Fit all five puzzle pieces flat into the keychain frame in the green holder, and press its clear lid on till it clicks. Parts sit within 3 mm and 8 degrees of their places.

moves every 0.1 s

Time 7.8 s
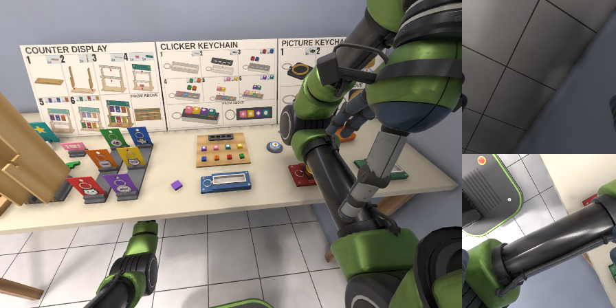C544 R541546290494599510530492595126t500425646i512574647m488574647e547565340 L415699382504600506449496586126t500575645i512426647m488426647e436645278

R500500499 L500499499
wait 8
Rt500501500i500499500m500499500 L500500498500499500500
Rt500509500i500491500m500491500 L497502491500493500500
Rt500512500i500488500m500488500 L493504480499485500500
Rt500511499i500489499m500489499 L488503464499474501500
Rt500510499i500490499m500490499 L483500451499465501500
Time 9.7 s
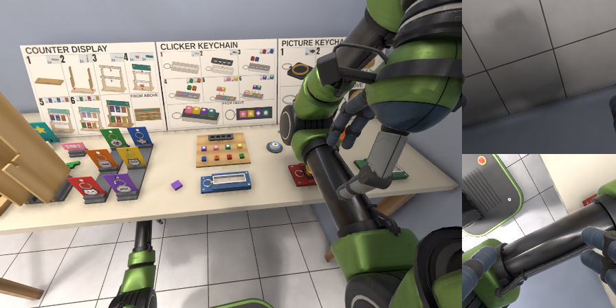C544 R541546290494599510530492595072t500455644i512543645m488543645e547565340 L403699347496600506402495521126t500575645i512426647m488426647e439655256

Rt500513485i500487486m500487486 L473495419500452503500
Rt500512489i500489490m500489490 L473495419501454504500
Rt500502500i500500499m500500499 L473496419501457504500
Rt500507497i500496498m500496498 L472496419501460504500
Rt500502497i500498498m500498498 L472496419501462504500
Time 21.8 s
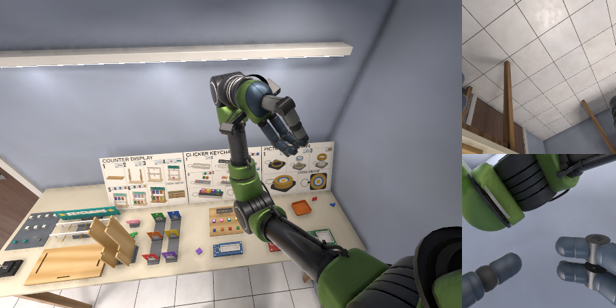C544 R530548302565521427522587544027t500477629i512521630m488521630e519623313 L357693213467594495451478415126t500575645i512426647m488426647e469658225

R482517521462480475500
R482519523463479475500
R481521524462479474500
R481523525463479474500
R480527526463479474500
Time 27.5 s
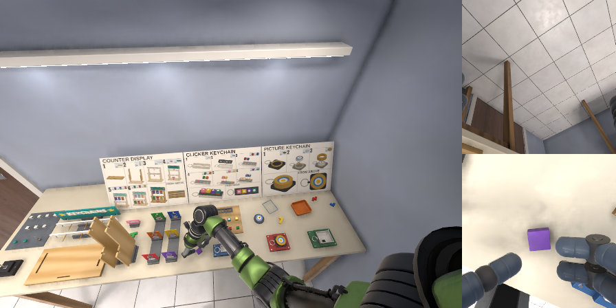C544 R464723323500600500574500568027t500477629i512521630m488521630e533655270 L357693213467594495451478415126t500575645i512426647m488426647e469658225

R501500500
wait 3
R501506500
R502512500
R502516500
R502517499
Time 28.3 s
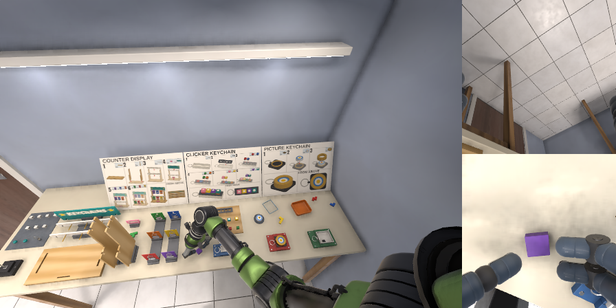C544 R464726323500600500574500568027t500477629i512521630m488521630e533655271 L357693213467594495451478415126t500575645i512426647m488426647e469658225

R501515499
R501511499
R501506499
hold
hold
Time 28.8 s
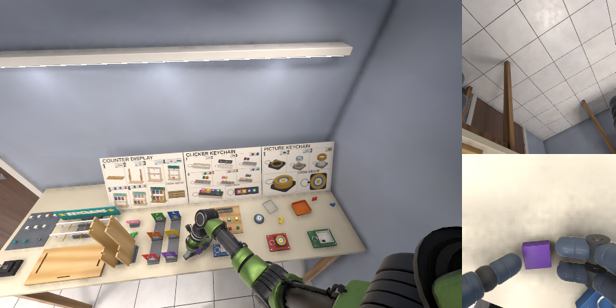C544 R464731323500600500574500568027t500477629i512521630m488521630e532655272 L357693213467594495451478415126t500575645i512426647m488426647e469658225

hold
Rt500504500i500496500m500496500
Rt500505500i500495500m500495500
Rt500505500
Rt500505500i500495500m500495500
Rt500505500i500495500m500495500
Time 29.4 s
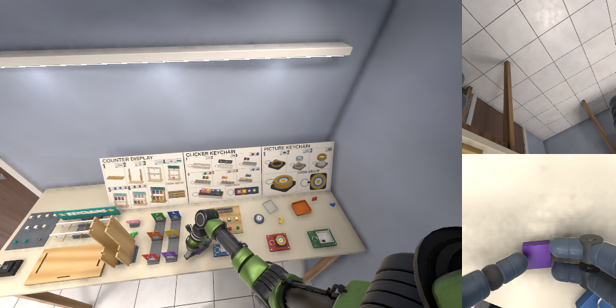C544 R464731323500600500574500568016t500483629i512516630m488516630e532655271 L357693213467594495451478415126t500575645i512426647m488426647e469658225

Rt500505500i500495500m500495500
Rt500501499i500500499m500500499
Rt500502498i500498498m500498498
Rt500503498
R500498500i500497499m500497499
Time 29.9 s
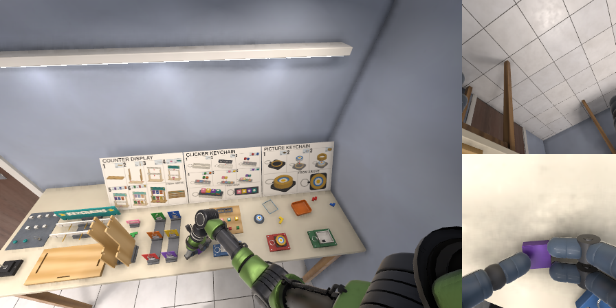C544 R464731323500600500574500568014t500485629i512515630m488515630e532655272 L357693213467594495451478415126t500575645i512426647m488426647e469658225

R501495500
R501491500
R501489499t500504498
R501491499
hold
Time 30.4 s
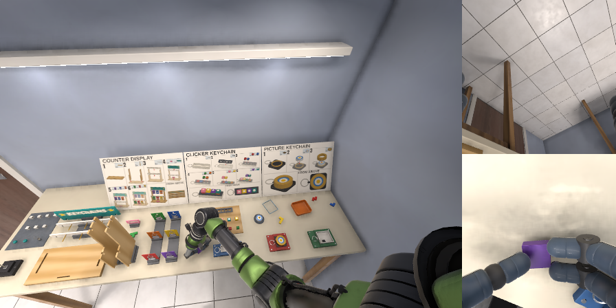C544 R464728323500600500574500568013t500485629i512515631m488515631e533655271 L357693213467594495451478415126t500575645i512426647m488426647e469658225

hold
hold
R503491498504499505500
R506483497508499509500
R512477494512499513500
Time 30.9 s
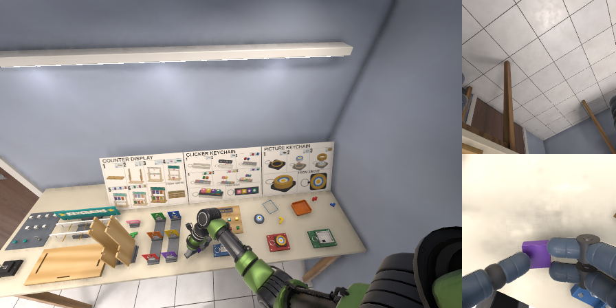C544 R465724322494600505573501568013t500485629i512515631m488515631e536656268 L357693213467594495451478415126t500575645i512426647m488426647e469658225

R519475492514499515500
R529474489514499515500
R539474487514498514500
R548475484511498508500
R555477482507497503500
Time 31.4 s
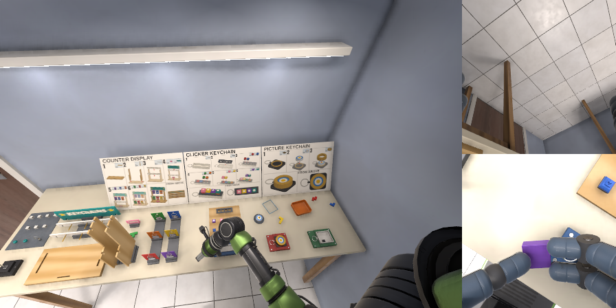C544 R479714318476594523571501570013t500485629i512515631m488515631e552661249 L356693213467594495451478415126t500575645i512426647m488426647e468658225

R559480481504497498500
R561484480502497496500
R561488480502498495500
R562490479502498495500
R563492479502498494500
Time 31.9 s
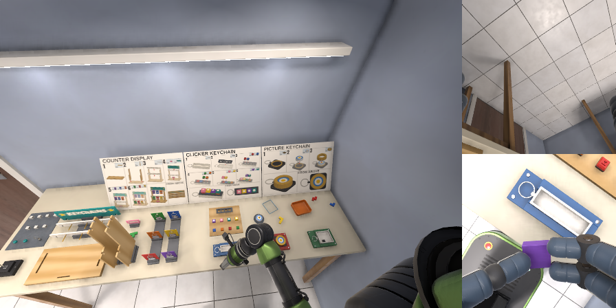C544 R504707311479594526568495573013t500485629i512515631m488515631e561659231 L356693213467594495451478415126t500575645i512426647m488426647e468658225

R563493479502498492500
R562495479503498488500
R560496480503499484500
R553498482503499483500
R544499485503500485500
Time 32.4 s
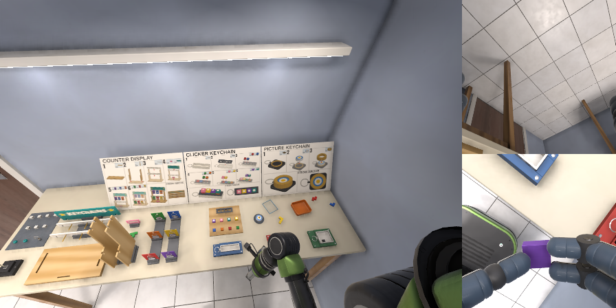C544 R529705303495595530565480574013t500485629i512515631m488515631e560655216 L356693214467594495451478415126t500575645i512426647m488426647e468658225

R529500490503500489500
hold
R506500498
L500500500
hold
hold
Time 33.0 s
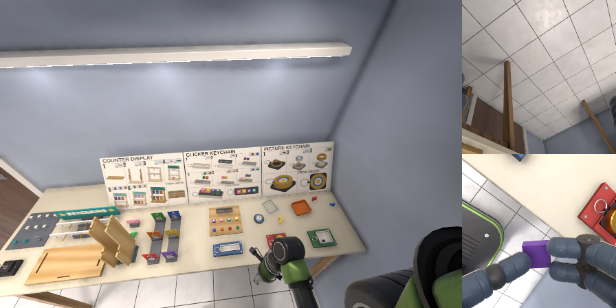C544 R534705301502595532563474573013t500485629i512515631m488515631e560654212 L356693214467594495451478415126t500575645i512426647m488426647e468658225

B501497500
B504489498
B509478496
B513467494
B517457493
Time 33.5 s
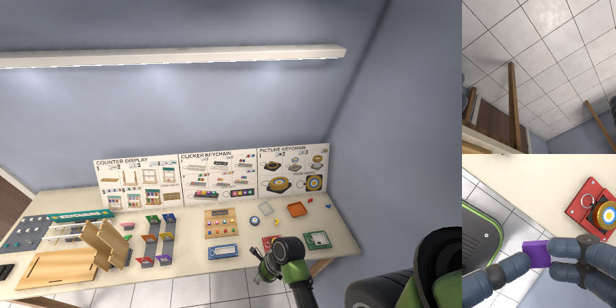C543 R536705302502595532563473573013t500485629i512515631m488515631e563654213 L358694214467594495451479415126t500575645i512426647m488426647e471658227

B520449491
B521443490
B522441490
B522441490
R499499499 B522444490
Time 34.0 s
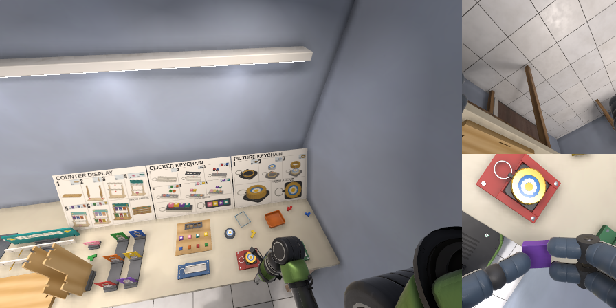C544 R534705301502595532563474573013t500485629i512515631m488515631e560654212 L356693213467594495452478415126t500575645i512426647m488426647e468658225

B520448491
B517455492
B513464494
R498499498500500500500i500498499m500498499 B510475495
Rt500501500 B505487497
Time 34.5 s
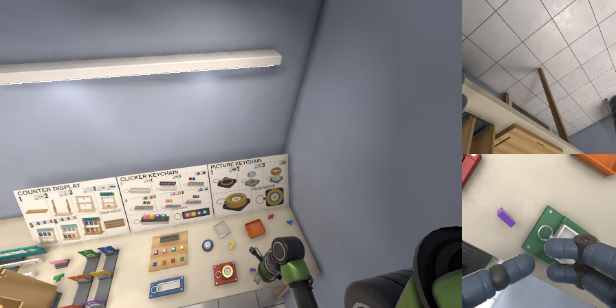C544 R533706301501595532563475573007t500488628i512513630m488513630e558654211 L355693213466594494452478415126t500575645i512426647m488426647e466658224

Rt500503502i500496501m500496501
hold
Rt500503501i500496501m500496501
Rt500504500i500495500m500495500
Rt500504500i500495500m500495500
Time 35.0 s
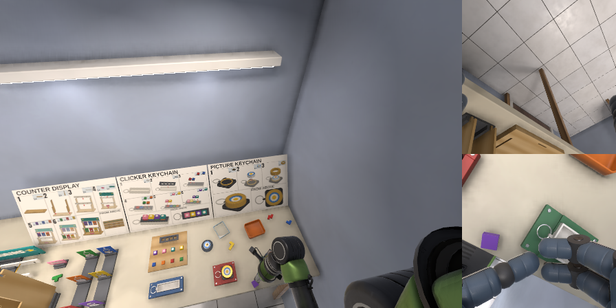C543 R535705302502595532563474573000t500492629i512508631m488508631e561654213 L357694214467594495451478415126t500575645i512426647m488426647e469658226

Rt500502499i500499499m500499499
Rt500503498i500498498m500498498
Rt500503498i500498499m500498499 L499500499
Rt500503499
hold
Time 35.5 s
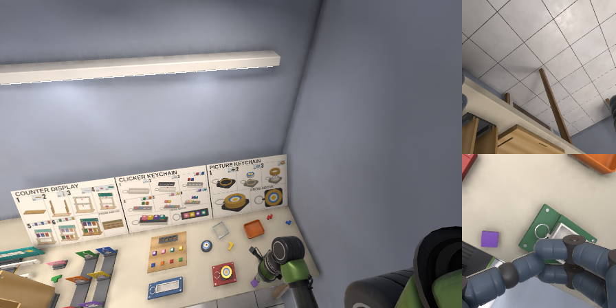C544 R534705301501595532563474573000t500495628i512505630m488505630e560654212 L356693213467594495451478415126t500575645i512426647m488426647e468658225

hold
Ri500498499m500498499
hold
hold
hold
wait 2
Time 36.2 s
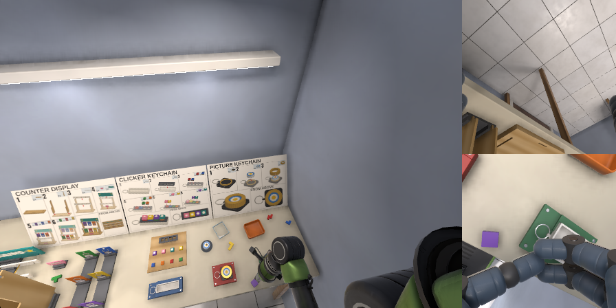C544 R534705301502595532563474573000t500496628i512505630m488505630e560654212 L356693213467594495451478415126t500575645i512426647m488426647e468658225

hold
hold
Rt500501500i500499500m500499500
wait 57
R496508494498499504500
R492515489497496507500t500498500i500501500m500501500
R490517487499486506500t500491500i500509500m500509500
R492514488503474503500t500486500i500513500m500513500
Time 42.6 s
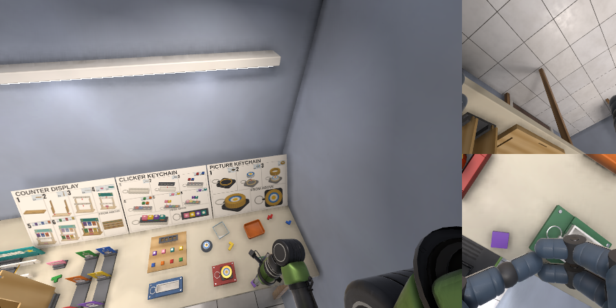C544 R532709299495595530560479577000t500492629i512507630m488507630e560653211 L356693213467594495451478415126t500575645i512426647m488426647e468658225

R494510490508463498500t500485500i500515500m500515500
R495508491510457494500i500510500m500510500
R495507493511454491500
R496506494511453488500
R496506495510453485500
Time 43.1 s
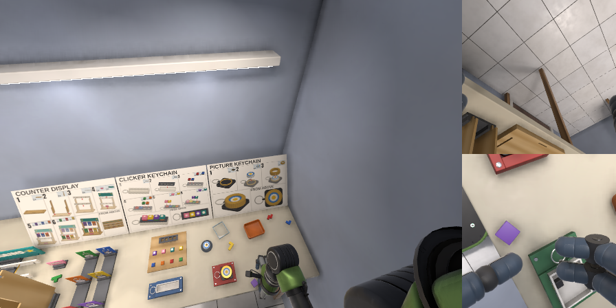C544 R529713295483592535505465594027t500478629i512521630m488521630e565652210 L356693214467594495451478415126t500575645i512426647m488426647e468658225

R496506495509453483500
R496506495509453483500
R496506496509453483500
R497506496509453483500
R497506496509453482500
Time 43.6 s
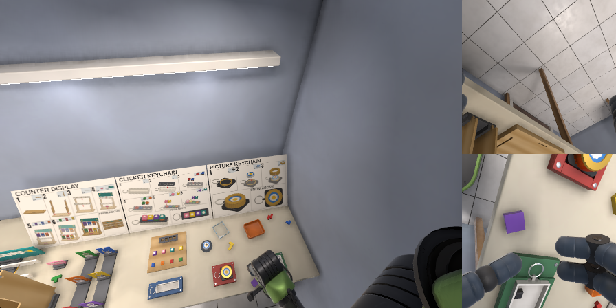C544 R528715294480592535437461567027t500478629i512522631m488522631e575652215 L356693213467594495451478415126t500575645i512426647m488426647e468658225

R497506495509453482500
R497507496508453482500
R497507496505453482500
R497508497502454481500
R497508498497454480500
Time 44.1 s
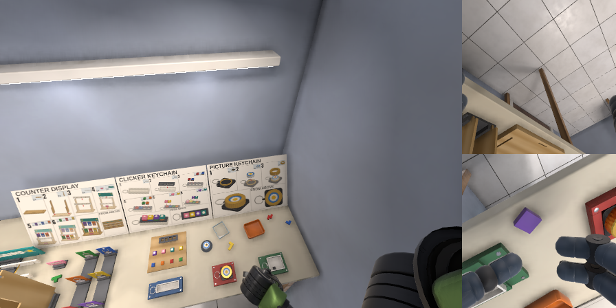C544 R526718292481594530402479506027t500478629i512522631m488522631e584652221 L356693214467594495451478415126t500575645i512426647m488426647e468658225

R497509499493455480500
R497509499489458481500
R497510499486463483500
R498512499486470486500
R499513500487478490500
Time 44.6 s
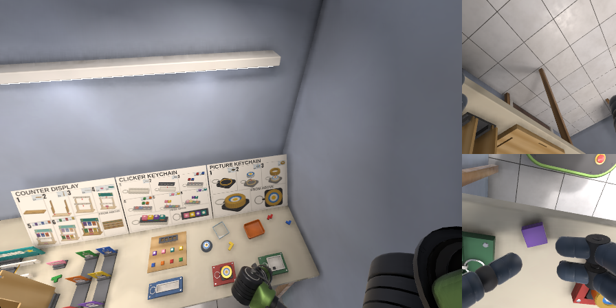C544 R525723291495600508413499451027t500478629i512522631m488522631e580655227 L356693213467594495451478415126t500575645i512426647m488426647e468658225

R499510500492487494500
R500505500496494497500
hold
hold
hold
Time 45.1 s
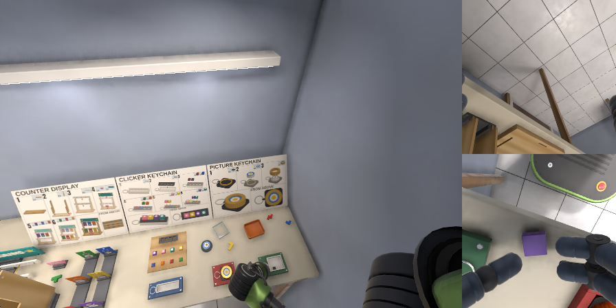C544 R525726291500600500419500441027t500478629i512522631m488522631e578656228 L356693213467594495451478415126t500575645i512426647m488426647e468658225

R501506500
R502513501
R502516501
R501514501
hold
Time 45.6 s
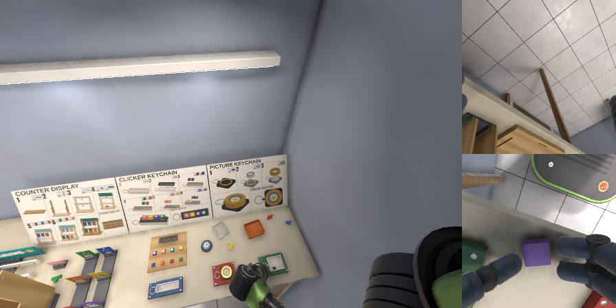C544 R526730291500600500419500441027t500478629i512522631m488522631e577656228 L356693213467594495451478415126t500575645i512426647m488426647e468658225

R500504500
hold
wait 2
Rt500504500i500496500m500496500
Ri500495500m500495500
Rt500505500i500495500m500495500
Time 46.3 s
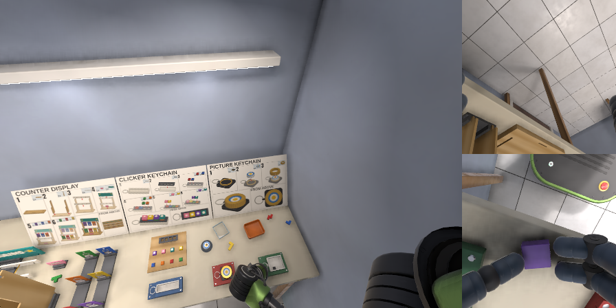C544 R526731291500600500419500441022t500480629i512519631m488519631e577656228 L356693213467594495451478415126t500575645i512426647m488426647e468658225

Rt500505500i500495500m500495500
Rt500505500i500495500m500495500
Rt500505500i500495500m500495500
Rt500501499i500499499m500499499
Rt500502498i500498498m500498498
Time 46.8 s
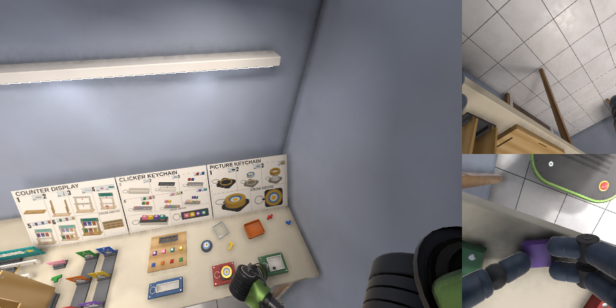C544 R526731291500600500419500441013t500485630i512515632m488515632e577656229 L356693214467594495451478415126t500575645i512426647m488426647e468658225

hold
R501498500t500504499i500497499m500497499
R501495500
R500491499
R500489499
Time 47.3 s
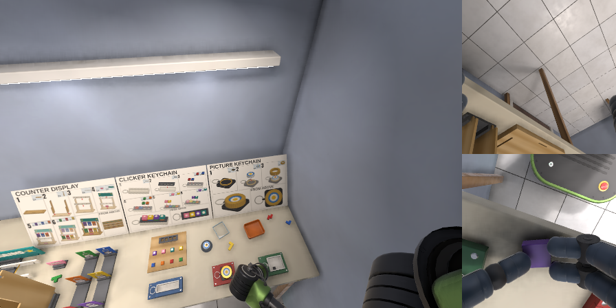C544 R526730291500600500419500441013t500485630i512515631m488515631e577656228 L356693213467594495451478415126t500575645i512426647m488426647e468658225

R500491500
hold
R500498500
hold
hold
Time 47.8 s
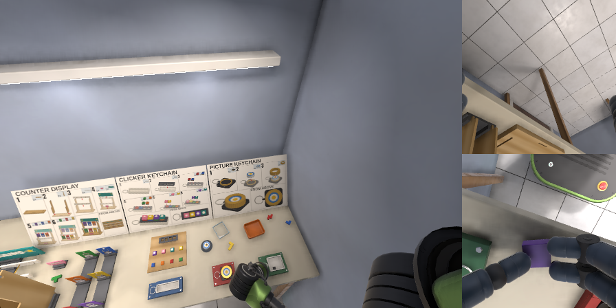C544 R526727291500600500419500441013t500485630i512515631m488515631e577656228 L356693213467594495451478415126t500575645i512426647m488426647e468658225

R504490501506501504500
R509479504513504507500
R522471512520509509500
R535470522524514510500
R549477533519520506500
